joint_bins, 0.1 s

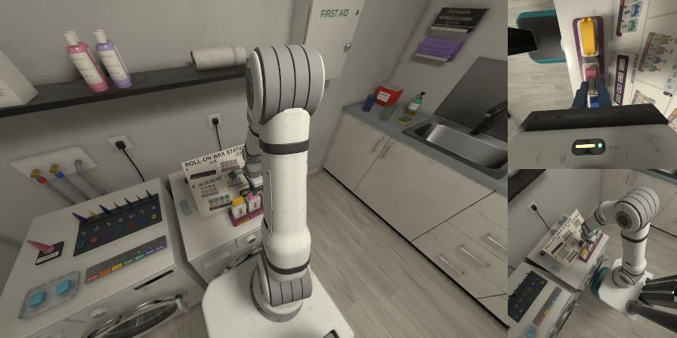R joints 16 17 134 0 29 -107, 416 -102 169, 1 0 -100, 100 2 1, 18. Torso joints 604. Base. Camera -3 112 787, 62 -32 -71, -46 -89 0

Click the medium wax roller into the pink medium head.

128 128 128 128 129 128 49 128 128 128 128
